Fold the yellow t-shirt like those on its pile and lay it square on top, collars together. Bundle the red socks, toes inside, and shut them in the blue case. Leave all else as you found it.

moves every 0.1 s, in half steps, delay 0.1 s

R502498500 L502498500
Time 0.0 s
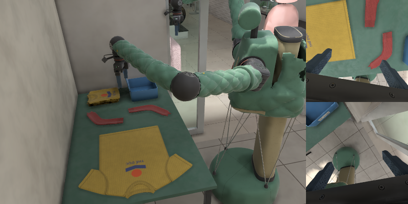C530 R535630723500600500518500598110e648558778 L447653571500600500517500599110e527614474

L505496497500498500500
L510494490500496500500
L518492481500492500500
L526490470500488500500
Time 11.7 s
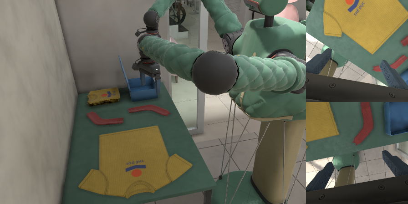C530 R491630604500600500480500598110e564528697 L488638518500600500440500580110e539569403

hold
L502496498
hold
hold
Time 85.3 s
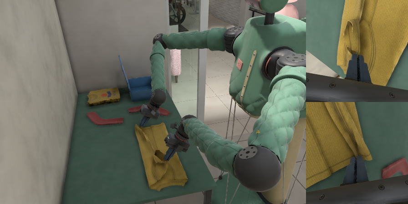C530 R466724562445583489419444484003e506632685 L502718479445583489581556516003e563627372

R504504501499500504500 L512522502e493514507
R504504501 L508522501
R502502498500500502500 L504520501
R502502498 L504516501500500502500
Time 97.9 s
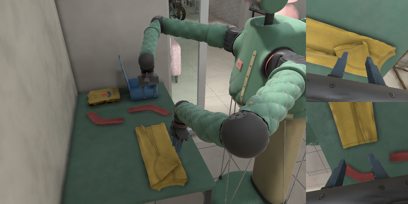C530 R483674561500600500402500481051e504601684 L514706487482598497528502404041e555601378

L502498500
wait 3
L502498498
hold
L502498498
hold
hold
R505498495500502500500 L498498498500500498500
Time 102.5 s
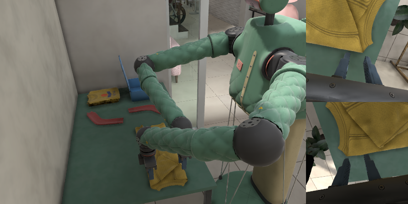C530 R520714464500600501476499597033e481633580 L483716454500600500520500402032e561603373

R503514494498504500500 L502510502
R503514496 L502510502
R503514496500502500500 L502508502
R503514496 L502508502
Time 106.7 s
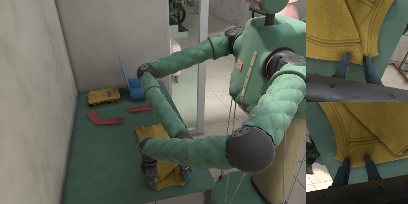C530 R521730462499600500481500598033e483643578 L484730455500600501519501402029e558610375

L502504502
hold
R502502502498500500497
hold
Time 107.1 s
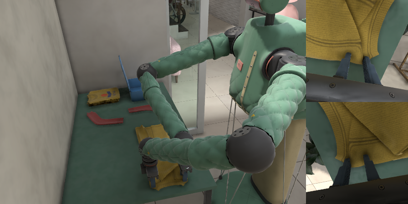C530 R521730462499600500481500598027e483643578 L484730455500600501519501402029e558610375

R502504502
L504502501
R501504504500502500497 L504502503498498500496
R501502506 L501504504
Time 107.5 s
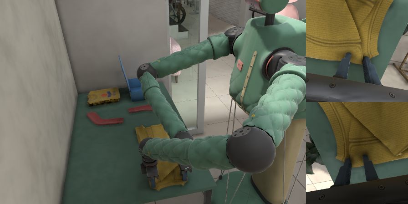C530 R520730462499600500481500598024e483643578 L484730455500600501519501402029e558610375

R501502506500500500495 L501502506500500500490
R501504508 L501502508
R501504508498500500495 L503504507498500500496
R501502508 L503504509
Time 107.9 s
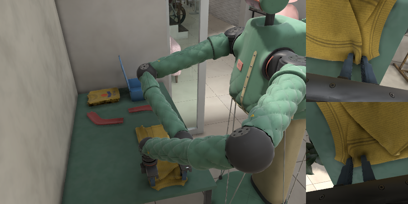C530 R520730463499600500481500598015e483643579 L484730456500600501519501402015e557610376

R501504508500500500495 L501502508500500500495
R501504508 L501502508
R501502508500500500495 L503504507500500500495
R501504506500500500495 L503504507498500500495
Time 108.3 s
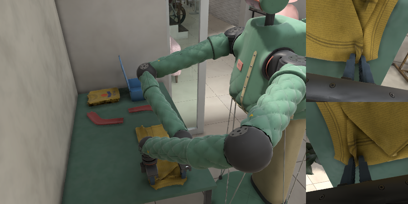C530 R520730464500600500481500598004e483643580 L484730457500600501520501402005e557610376

R501504506 L501502506
hold
L501504504
R501504504500500500490 L503504505500502500490
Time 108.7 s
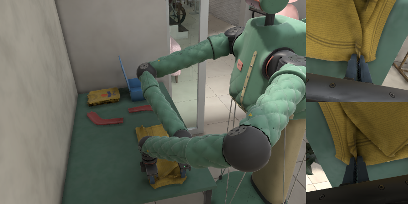C530 R520730465500600500481500598004e482643581 L483730457500600500520500402005e556610377

hold
L504502503500500500500
hold
hold
R503490505 L502488502
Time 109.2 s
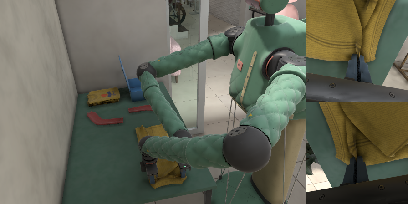C530 R520730465500600500481500598003e482643581 L483730458500600500519500402004e556610376

R503476505500498498500 L501476504
R501468504 L503468507
R501466504 L503466507
R501466506 L501466506498498500500
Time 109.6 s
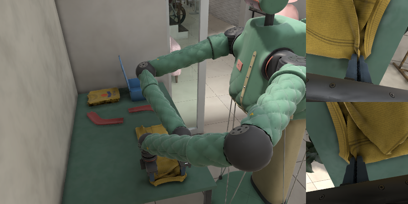C530 R520725465501600500480500598003e482640582 L483725458500600500519500402004e557608376

R501466508498500500500 L501466508
R500466510e496484510 L500466510498500500500e490486510
R500464512498500500500 L498464512496500499500
R500462514496500499500 L498462514
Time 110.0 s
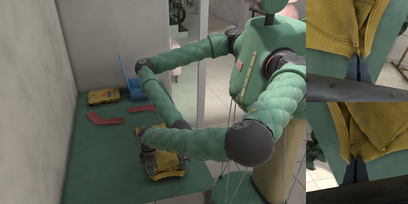C530 R519716468501600499480501598003e480636585 L483717460501600498520498402004e557603376

R499462516 L499462518496500499500
R499462520496500499500 L499460520496500499500
R498462522496500499500 L498460522496500499500
R498462524496500499500 L496460524494500499500e473482524
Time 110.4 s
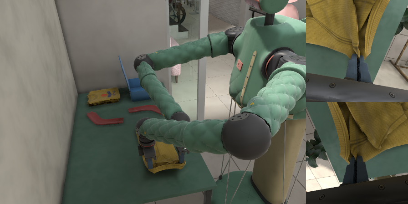C530 R519709472501600496480504598003e479632591 L482708464501600496520496402004e555600378

R495460528494500499500 L495460528494500499500e473480524
R494460532492500499500e495484542 L494460532494500499500e469484527
R496462536494500499500 L496462536492500499500e466486531
R495462538494500499500 L495462540492500499500e464484534
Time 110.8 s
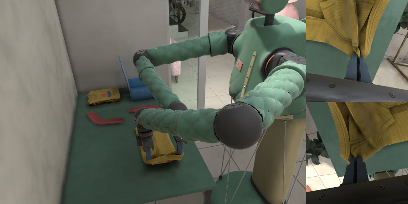C530 R517700479502600491480509598003e478627600 L481700471502600491520491402004e549594383

R493464539492500499500 L493464539492500499500e463484536
R492466543492500499500 L492464543492500499500e461486540
R494468546492500497500 L492468547492500499500e458486545
R493470550490500496500 L491470549490500498500e455486551
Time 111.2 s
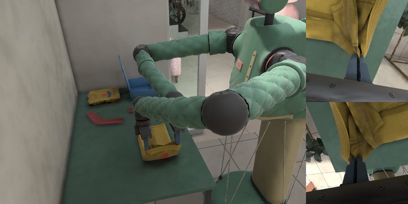C530 R515694487503599486481514597003e478625614 L479694479503599486520486403004e542589391

R493472552490500498500 L491472551490500498500e454488553
R490474555490500498500 L490474555490500498500e451490558
R490478555490500498500 L490478555490500498500e450492562
R490482557490500498500 L490482557490500498500e452496563
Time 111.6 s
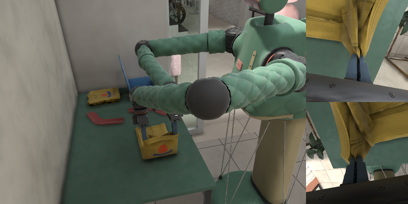C530 R513689498504598479481522596003e480624631 L476689491504598479519478404004e533584403

R492486557490500498500 L490484557490500498500e454496565
R490488559490500498500 L490486559490500498500
R490490557489500496500 L490490559488500498500
R490494557489500496500 L490494559488500498500
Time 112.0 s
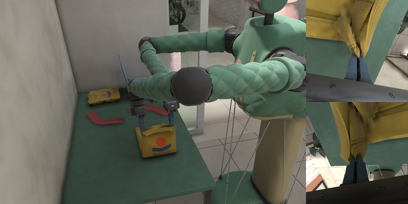C530 R510687511506596471481530594003e486625650 L474687504506596471519470406004e524582417

R492498559490500498500 L490498557490500498500e459506574
R492502557490500498500 L490502557490500498500
R490506555490500498500 L490504555490500500500
R491508553490500498500e542510570 L491508553490500500500
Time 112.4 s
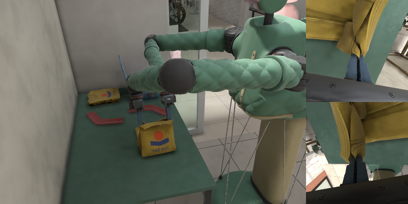C530 R507687524508593464482537591003e495627669 L471687517508593464519463409004e516582433

R491510551490500498500e544508571 L491512553490502498500
R491514549490500498500e545512565 L491514551490500498500
R491518549490500498500 L492516547492500499500
R494520548490500498500 L492520545492500499500
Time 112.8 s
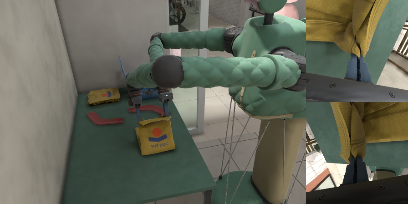C530 R505691536509590457482544588003e505629684 L468691529509590457518456412004e510586448

R494522544492500499500 L494522544492500499500e477526571
R495524542492500499500 L495524542492500501500
R493526537492500499500 L493524537492500501500
R494528533494500499500 L494526535494502499500
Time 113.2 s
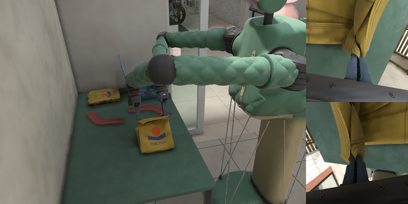C530 R503697546510587451483550585003e515632696 L466697538510587451517450415004e506590461

R494528532494500499500 L494528532494502499500
R497528528494500499500 L496528526494500499500
R497530526494500499500 L497530526494500499500
R498530522e520506516 L498530522e493534552
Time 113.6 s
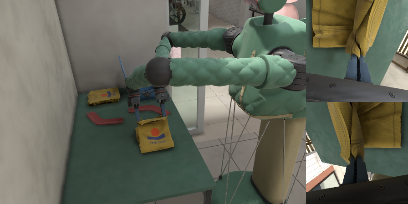C530 R501704553511584448483554583003e522634702 L465704545511584448516446417004e503597471

R499530520496500499500e516506513 L499530520496500501500e492536547
R499530516e514510511 L497528518496500501500e495538542
R500532514496502499500e513512508 L500530514e493540539
R500528510 L498528510498500500500e496536534
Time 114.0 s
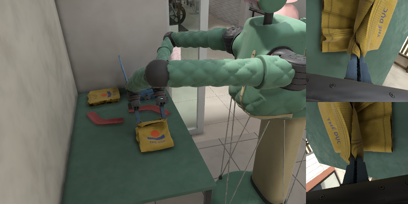C530 R501711557511583445484556581003e525635705 L464711550511583445516444419004e502602478

R501526508498500500500 L501528508498500500500
R501526506 L501526506498500500500
R501526506498500500500 L501526506
R501524504 L501522504
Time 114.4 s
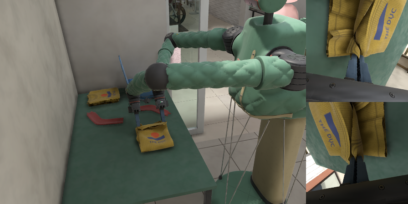C530 R500718559511582444484557581003e527637706 L463718552512582444516443419004e502607482

R502522502 L502522502
R504520499 L502520500
R502518498 L502518498
R502510498 L502508498
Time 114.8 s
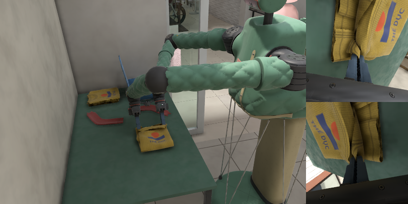C530 R500723559511582444484557581003e527639705 L463723552511582444516443419004e502611484

hold
hold
L502498498498500500500
hold
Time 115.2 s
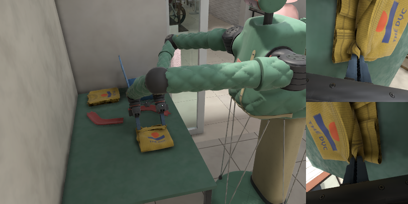C530 R500723559511582444484557581003e527640705 L463723552511582444516443420004e502611484

hold
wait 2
R503496496 L503496496
R503496494 L503496494e500506510
hold
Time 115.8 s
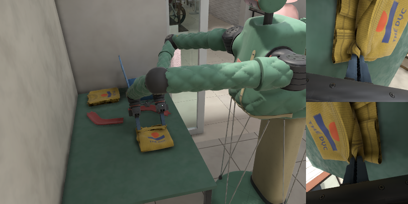C530 R500723559511582444484557581003e527640705 L463723552512582444516442420004e502611484

hold
hold
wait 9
R502498498500500500510 L502498498500500500510
R502498498500500500505 L502498498500500500505
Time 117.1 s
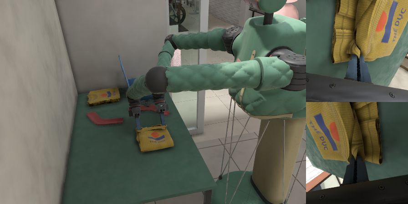C530 R500723559511582444484557581003e527640705 L463723552512582444516442420004e502611484

R502496498500500500510 L502496498500500502510
R502496500 L502494500
R502496502500500502512 L502494502500500500513
R502494502 L501494504
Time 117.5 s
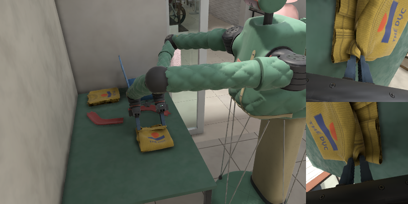C530 R500723559511582444484557581020e527640705 L463723552511582444516442420020e502610484

R501494504 L501494504502500502500
R501492508502500500500 L501492508504500503500
R500490512504500501500 L500488510506500501500
R500486514508500501500 L500486514508500501500
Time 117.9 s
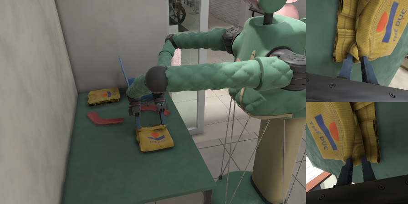C530 R500722561511582444484557581020e528638707 L463722554511583445516444419020e502610484

R500482514512500502500 L499484516510500502503
R500480512514500502500 L500480512512500502500
R501482508514500502503 L501478508514500502500
R502480500516498503500 L502480500516500503500e502494478
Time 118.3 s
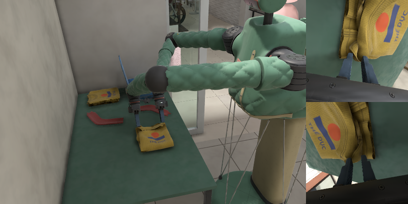C530 R499719564509587452483549585020e528636707 L462719557509587452517451415023e502608480

R503476494518498503500e471488479 L503478494518500503500e501494470
R504472489517500505500e466478474 L504474490518500503500
R505470485519500505503e463484469 L504468487519500505503
R509474483522500504500e458494462 L509472483521500506500
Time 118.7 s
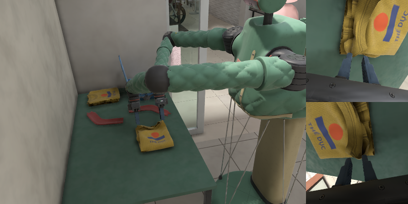C530 R499714563507593463481537591026e521633701 L462714556507593464518463409026e503604470

R505468483524500504500 L505466481524500504500
R505470481524500504500 L507470481524500504500
R505472481522500504500 L507472481522500504500
R507474483518500503500 L507476483518500503500
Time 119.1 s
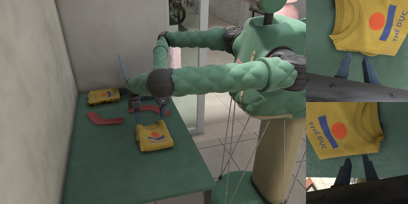C530 R500708559504598480481520596026e511630691 L464708552503598481519480404026e506601453

R507476485516500503504 L506478487516500503504
R506482489512500502500 L506482489512500502500
R503490492508500501500 L503488492506500501500
R503494496
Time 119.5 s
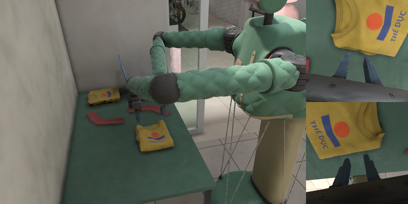C530 R501704557502600490481510598030e505628685 L464704549501600491519491402030e508601445

R502496498 L502496498502500500500
hold
hold
hold
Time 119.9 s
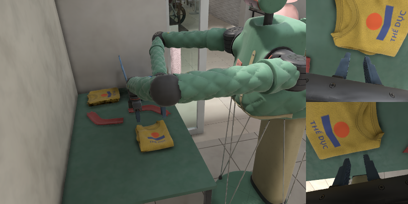C530 R501704557502600491480509598030e505628685 L464704549501600492519492402030e508601444

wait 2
R502498498
Le496502511
R502498498 L502498498
Re498494498 Le496506511
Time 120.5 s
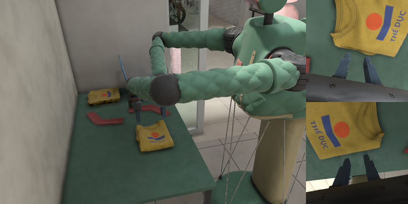C530 R501704556502600491480509598030e505628685 L464704549501600492519492402030e508600445

Re499492496 Le494508511
Re499492496 Le494504511
Re501492496 L504500499e494504513
Re501490496 Le494504513
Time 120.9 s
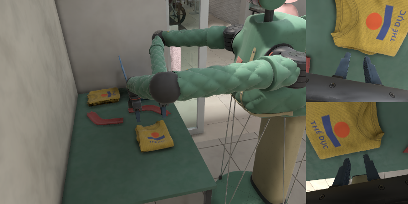C530 R501704556502600491480509598030e505625684 L464704549501600492519492402030e508599446

R502498498e499486496 Le494498513
Re499486494 Le496500513
Re499484494 Le496498513
R502498498e499482494 Le495498515
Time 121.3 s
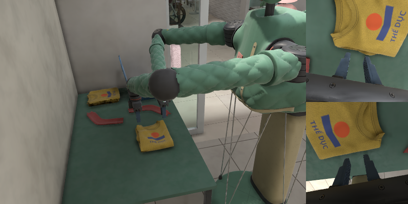C530 R501704556502600491480509598030e505621683 L464704549501600492519492402030e507595447

Re501484494 Le495500515
Re501480494 Le495496515
Re499480492 Le495496517
Re499482492 Le497498518
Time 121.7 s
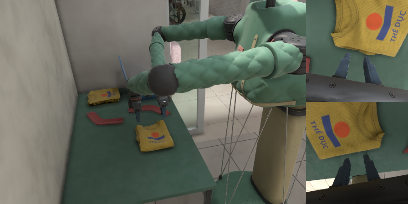C530 R501704556502600491480509598030e505617682 L464704549501600492519492402030e507592448

Re499480492 Le497498518
Re499480492 Le497496518
Re499482492 Le497498518
Re499482492 Le499500516
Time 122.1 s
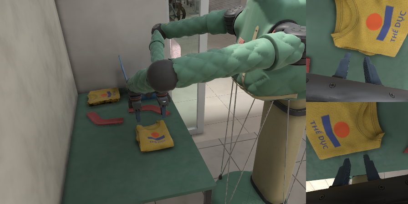C530 R501704556502600491480509598030e505612681 L464704549501600492519492402030e506589450

Re499480492 Le499500516
Re500480490 Le499498518
Re500480490 L502496498e499496518
Re500480490 Le499498518
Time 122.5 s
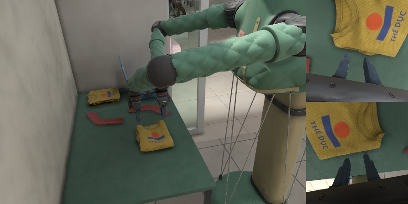C530 R501704556502600491480509598030e506607679 L464704549501600492519492402030e506585452

Re500480490 Le501498518
Re500484490 Le501500518
R502496498e499488492 Le499504516
Re497490493 L502496498e500506514
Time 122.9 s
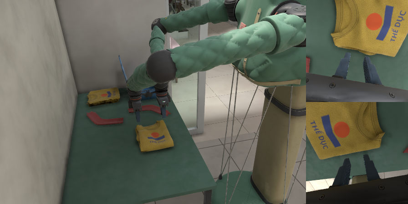C530 R501704556502600491480509598030e506603678 L464704549501600492519492402030e507583454

Re497490493 Le500504512
Re499492494 Le500506512
hold
hold
